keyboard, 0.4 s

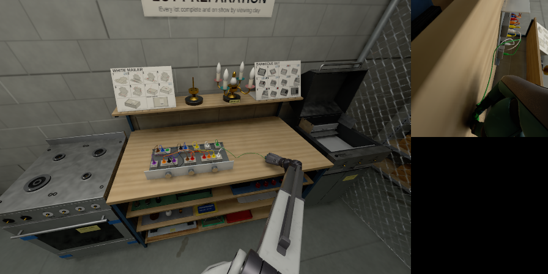R 481 815 781, 20 55 81, -96 -3 26, 0, tips 14 38 122, 16 62 122, 7 34 80, -8 29 69, -17 31 60. Base. Camera 826, 0 61 79, 100 0 0

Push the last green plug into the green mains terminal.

> r11 w1 middle 0 0 -2 ring 0 1 0 little 0 0 1
